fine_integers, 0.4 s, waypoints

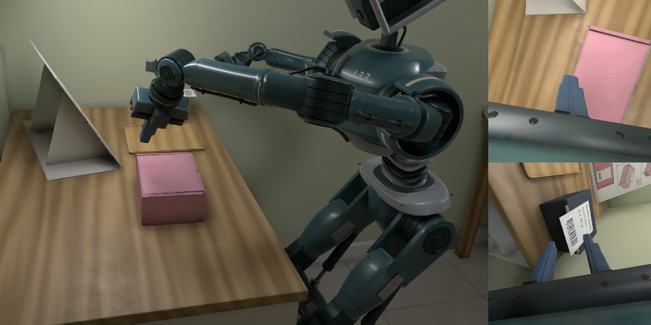R 349 -558 905, 85 1 -53, 53 -2 85, 40. L 610 31 983, 26 -42 -87, -97 -7 -25, 0. Base. Camera 728 1129 1464, -27 -86 -44, -96 27 7
34884,-55789,90506,16218,16021,9159,4001,61047,3144,98324,20838,-20541,7485,0,0,0,0

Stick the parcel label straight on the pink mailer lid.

38609,-56135,88891,15992,15803,9392,1,61051,3140,98305,20843,-20539,7488,4,-7,3,-3
